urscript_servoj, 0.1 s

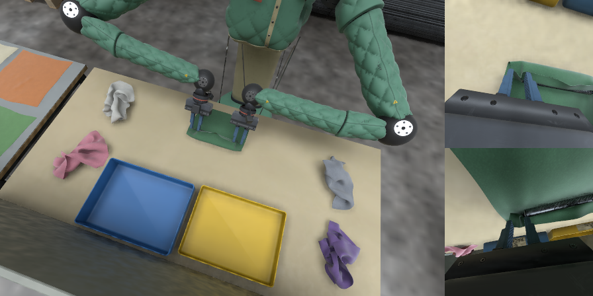R joints 75 49 -111 136 18 -81 102, 586 -148 34, 64 0 -77, 1 100 1, 24. L joints 66 39 -100 133 19 -89 98, 587 57 34, 64 -1 -77, -1 -100 1, 24. Torso joints 719. Base. Camera 988 84 847, -39 -9 -92, -31 95 4
servoj([1.3172, 0.8520, -1.9422, 2.3723, 0.3223, -1.4152, 1.7832]) # right
rq_move(199) # right
servoj([1.1570, 0.6839, -1.7540, 2.3156, 0.3320, -1.5587, 1.7161]) # left
rq_move(200) # left
set_torso([0.719])
set_base([0.000, 0.000, 0.0000])

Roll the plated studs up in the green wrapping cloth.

servoj([1.3146, 0.8585, -1.9406, 2.3728, 0.3211, -1.4107, 1.7793]) # right
servoj([1.1557, 0.6892, -1.7549, 2.3184, 0.3294, -1.5572, 1.7151]) # left
set_base([0.000, 0.000, 0.0002])
